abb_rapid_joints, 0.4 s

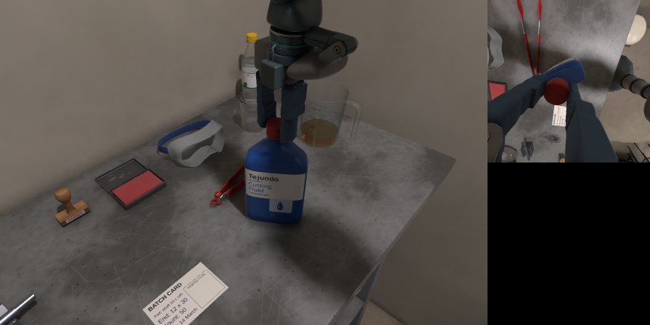R joints 11 40 84 0 56 -93, 647 -119 218, 0 0 -100, -99 13 0, 38. Torso joints 332. Camera 357 268 548, 55 -54 -63, -72 -70 -3
MoveAbsJ [11.0,40.2,83.6,0.1,56.0,-93.4], vmax, fine, tool0;
g_MoveTo 38.0;
Set_torso [332.4];

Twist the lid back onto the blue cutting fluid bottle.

MoveAbsJ [9.8,41.2,82.5,0.5,56.4,-44.5], vmax, fine, tool0;
g_MoveTo 1.3;
